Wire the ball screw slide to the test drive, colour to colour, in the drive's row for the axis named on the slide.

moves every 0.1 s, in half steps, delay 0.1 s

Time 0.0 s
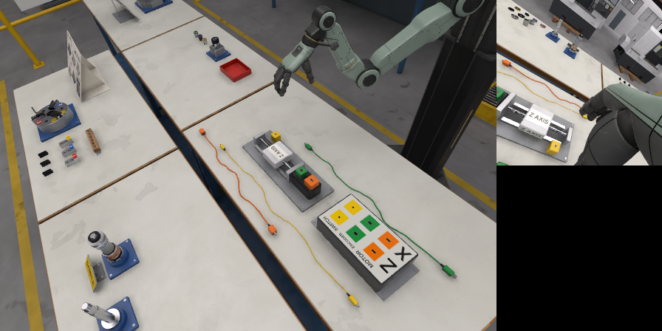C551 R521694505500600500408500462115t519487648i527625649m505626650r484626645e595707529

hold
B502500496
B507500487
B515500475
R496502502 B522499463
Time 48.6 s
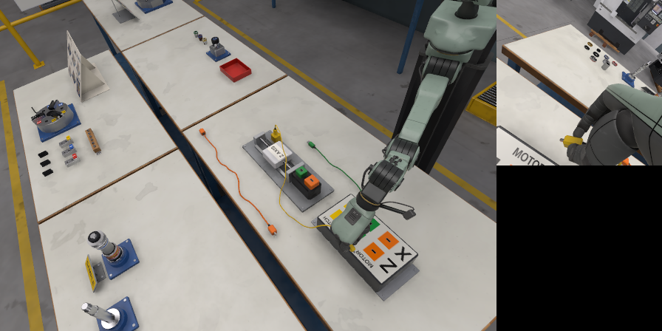C551 R546728351505600506416507446002t520542648i522571649m509554575r486552567e604720425

R503482554534504519500
R505488552534504519500
R506496551534502516500
R503502551534502516500
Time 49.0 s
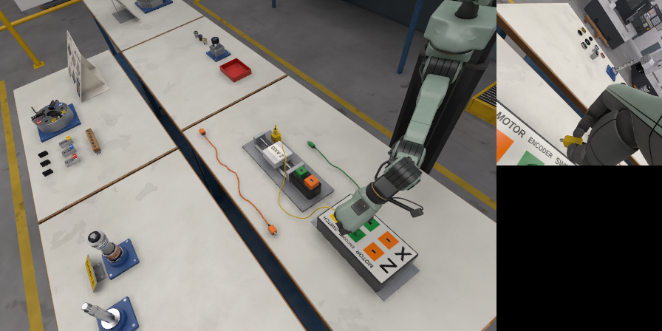C551 R547724364492595529414508450002t520542648i522571649m509554575r486552567e609720423

R502510549534504519500
R504516546534504519500
R504524544535504518500
R504530538534502516500
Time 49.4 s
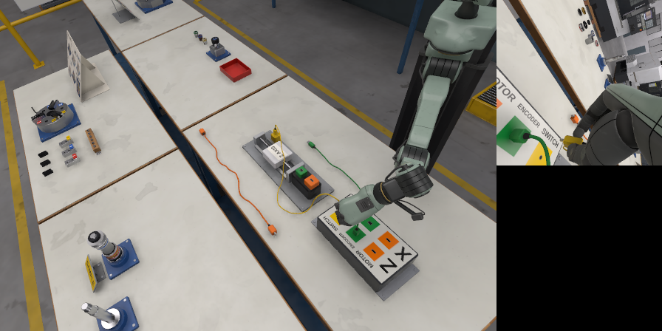C551 R547726376481584551411507455002t520542648i522571649m509554575r486552567e614726422

R502540531531502516500t503516495
R502544525528504517500t503513496i502487496
R502542515519502512500t503515495i502485495
R502534507509500505500t502509497i501490497
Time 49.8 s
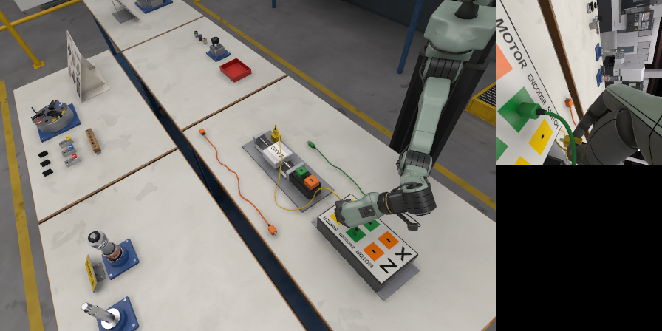C551 R547734383473568568409506458002t521542648i522571649m509554575r486552567e619736423

R500518503504500501500t499506499i500494499
hold
R499502499i501493498
Rt500508498i501492498
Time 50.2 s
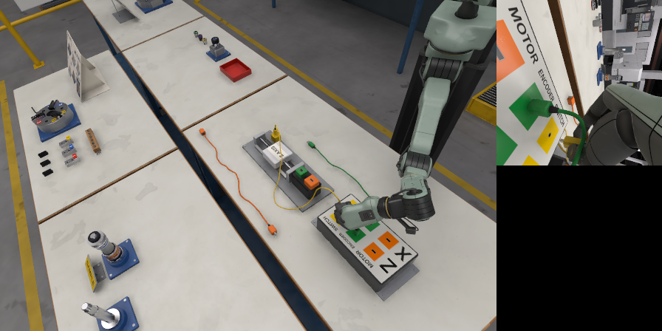C551 R547737384472566570409506459003t520541648i521572650m509554575r486552567e621739425

R500500500
hold
R500502500e501498501
Re503492505
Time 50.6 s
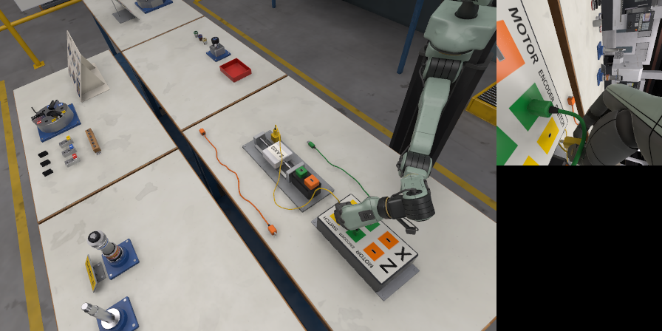C551 R547737383472566570409506459002t519541648i521572650m509554575r486552567e621739425

Re505488507
Re503486508
Re505484510
Re505482510
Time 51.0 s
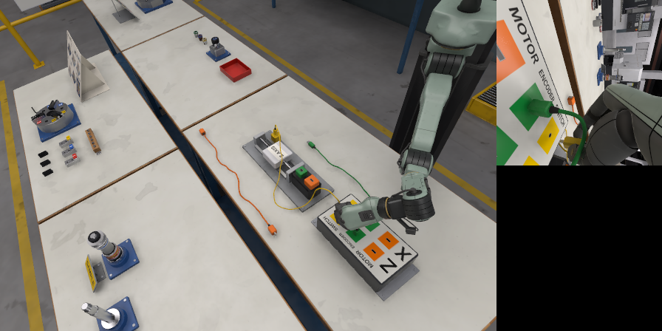C551 R547737383472566570409506459002t519541648i521572650m509554575r486552567e621736426

Re505482510
R500500500e503484508
Re503488505
R500500500
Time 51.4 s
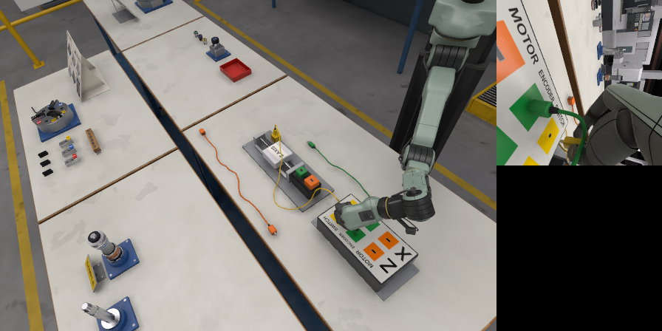C551 R547737383472566570409506459002t519541648i521572650m509554575r486552567e622732428

Re501496501
hold
hold
hold
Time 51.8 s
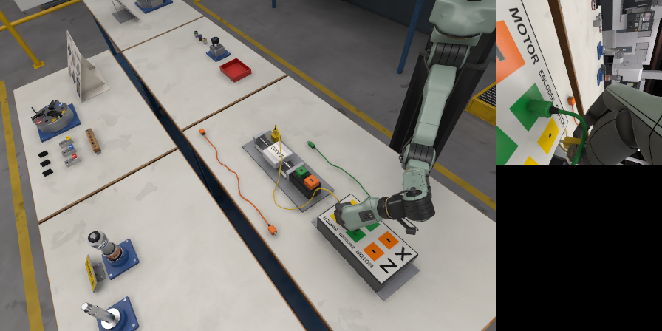C551 R547737383472566570409506459002t519541648i521572650m509554575r486552567e622731428

hold
R501506499496502504500
R503512497492502506500
R503516497492500506500
R501514498
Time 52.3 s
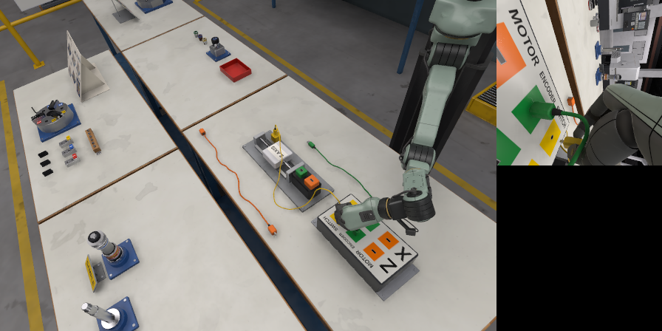C551 R547739383471568568409502459002t519541648i521572650m509554575r486552567e623733429

R500512500499500501500
R500512500
R500512500t501509498i501490497
R500510500t501508498i501491497
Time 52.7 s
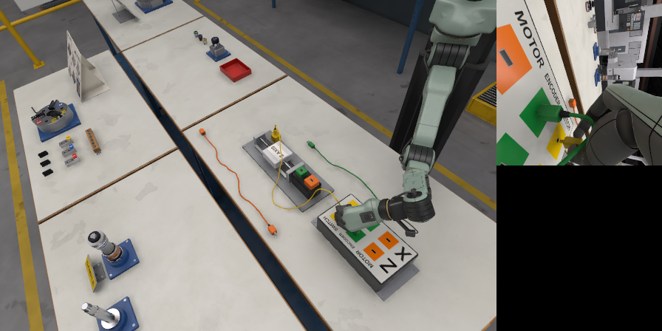C551 R547742383470569566409500459002t519541648i521572650m509554575r486552567e624735430

R502510501500500503500
R503512503499500504500t502511497i502489497
Rt502513496i502487496
Rt502514496i502485496
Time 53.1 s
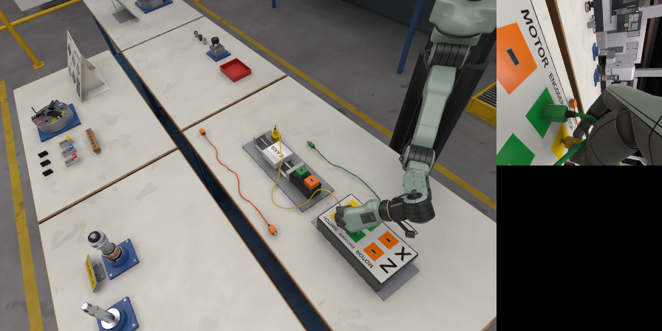C551 R548743383468569566409497459002t518542648i521572650m509554575r486552567e625737431

R499508501500502500500t503516495i503483494
Rt503518494i503481493
Rt503519494i503480493
Rt504521493i504478492m500500501
